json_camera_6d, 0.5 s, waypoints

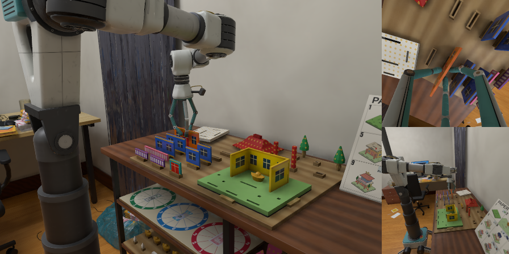R -22 24 1249, 6 96 29, -75 23 -62, 22, tips 0 -17 199, 15 9 200, -15 9 200. Base. Camera 432, -4 -97 -26
{"arm": {"position": [-0.022, 0.024, 1.249], "rotation": [0.657, 0.178, -0.733, -0.751, 0.233, -0.617], "gripper": 0.022, "thumb": [0.000, -0.017, 0.199], "index": [0.015, 0.009, 0.200], "middle": [-0.015, 0.009, 0.200]}, "base": [0.000, 0.000, 0.000]}

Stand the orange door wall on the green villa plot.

{"arm": {"position": [-0.022, 0.025, 1.249], "rotation": [0.657, 0.178, -0.733, -0.752, 0.233, -0.617], "gripper": 0.002, "thumb": [0.000, -0.009, 0.199], "index": [0.005, 0.003, 0.200], "middle": [-0.006, 0.004, 0.200]}, "base": [0.000, 0.000, 0.000]}
